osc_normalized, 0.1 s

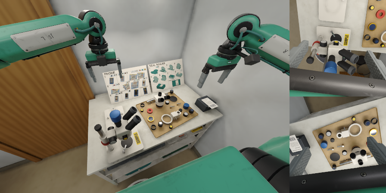R 397 -433 434, 0 0 -100, 0 100 0, 110. L 578 18 441, 0 0 -100, 0 -100 0, 110. Base. Camera 135 -30 691, 70 -22 -68, -30 -95 0

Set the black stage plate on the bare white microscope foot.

[0.000, 0.000, 0.000, 0.000, 0.000, 0.000, -1.00, 0.000, 0.000, 0.000, 0.000, 0.000, 0.000, -1.00, 0.021, -0.110, 0.034]
